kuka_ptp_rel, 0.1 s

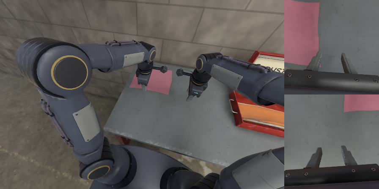R joints -39 24 -21 96 -14 63 -66, 461 -113 121, 11 0 -99, 99 1 11, 50. L joints -43 23 -30 96 -11 63 -70, 459 127 122, 11 0 -99, -99 0 -11, 50. Torso joints 383. Base. Camera 44 22 590, 59 18 -79, 29 -96 0

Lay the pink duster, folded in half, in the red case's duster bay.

R: PTP_REL {A1 0.60, A2 2.87, A3 0.60, A4 -3.18, A5 0.83, A6 0.88, A7 -0.09}
L: PTP_REL {A1 2.44, A2 1.89, A3 0.03, A4 -2.70, A5 0.80, A6 0.94, A7 -1.95}
